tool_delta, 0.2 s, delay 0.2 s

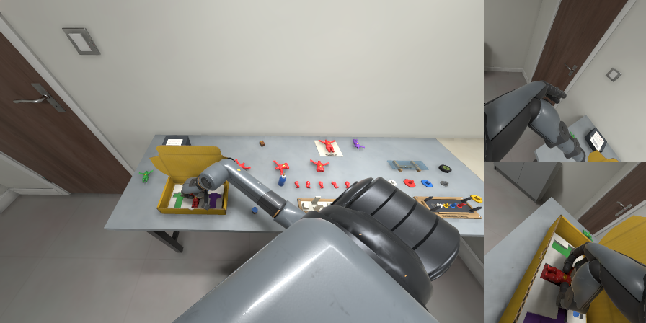R -199 633 331, 1 99 12, -98 -2 22, 9, tips 17 27 107, 25 62 108, 6 44 68, -13 41 60. L -525 217 128, 43 45 78, 90 -14 -41, 96, tips 17 13 122, 29 -106 123, 6 -107 125, -18 -107 121. Base. Head -35 50. Camera 645, 0 77 64, 100 0 0

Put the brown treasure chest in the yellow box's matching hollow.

R500500500500500500509t500495500i501508500m500500505r500499505 L500500500 B500500500
